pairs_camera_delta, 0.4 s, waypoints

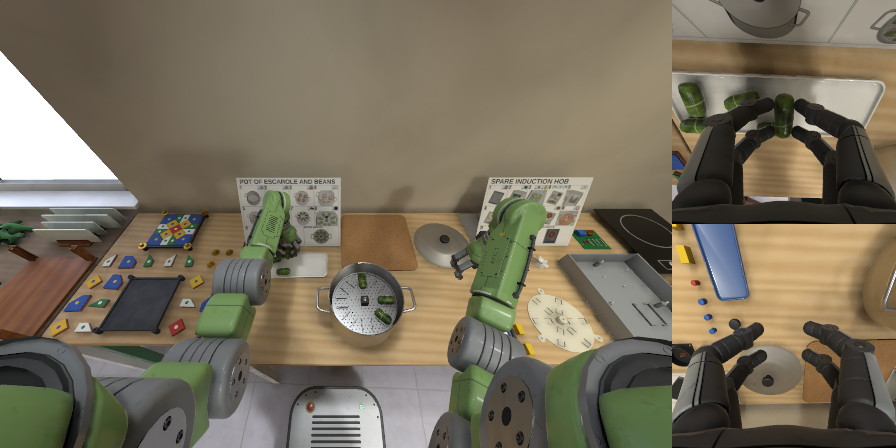R 412 146 698, 0 65 76, -100 0 0, 43, tips 18 -30 146, 18 30 146, -18 30 146, -18 -30 146. L -192 111 897, 0 70 71, 100 -1 1, 21, tips 18 18 146, 18 -19 146, -18 -18 146, -18 17 146. Base. Head 0 49. Camera 827, 0 -65 -76

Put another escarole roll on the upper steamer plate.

R: position x=+0 y=+0 z=+0 grip=+1 thumb thumb_x=+0 thumb_y=+0 thumb_z=+0 index index_x=+0 index_y=+1 index_z=+0 middle middle_x=+0 middle_y=+1 middle_z=+0 ring ring_x=+0 ring_y=+0 ring_z=+0 | L: position x=+31 y=-13 z=-68 rotation rx=-0.1 ry=+3.9 rz=+4.2 grip=-15 thumb thumb_x=+0 thumb_y=-3 thumb_z=-1 index index_x=+0 index_y=+5 index_z=-2 middle middle_x=+0 middle_y=+3 middle_z=-1 ring ring_x=+0 ring_y=-3 ring_z=-1 | base forward=+0 left=+0 turn_left=+0.0 | head pan=-0.2 tilt=+0.0
